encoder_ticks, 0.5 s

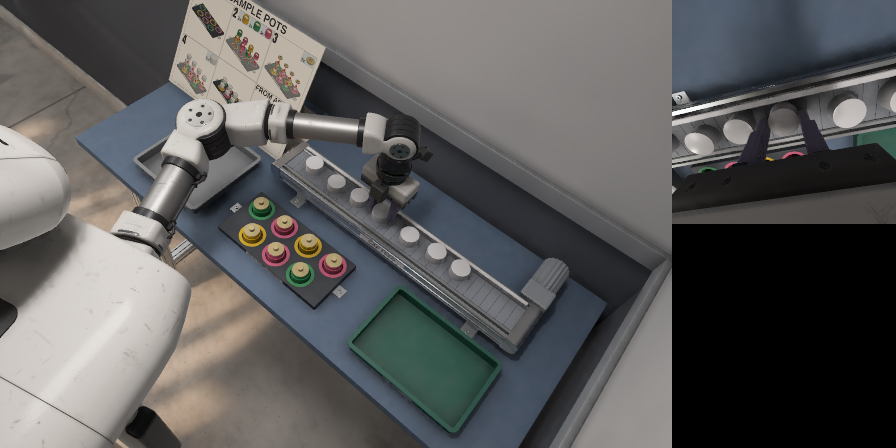R joints -13 99 86 86 82 94 122, 724 -292 89, 0 1 -100, -29 -96 -1, 40. Torso joints 625. Base. Camera 39 -418 1004, 54 18 -82, 42 -91 8
1905,3170,3032,3032,2976,3122,3439,40,625,0,0,2048

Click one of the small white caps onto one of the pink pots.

1809,3198,2984,3170,2934,3143,3387,30,625,0,0,2048
